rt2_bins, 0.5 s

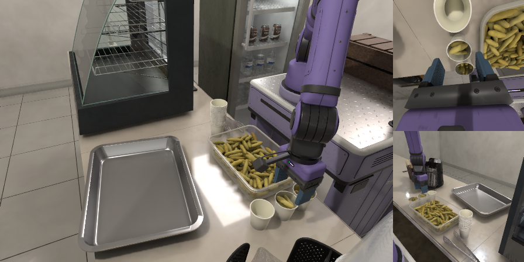R 629 309 107, 0 0 -100, 0 -100 0, 66. Camera 1023 594 569, -35 -74 -58, -91 42 1

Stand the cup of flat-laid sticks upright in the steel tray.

0 127 128 127 128 128 128 76
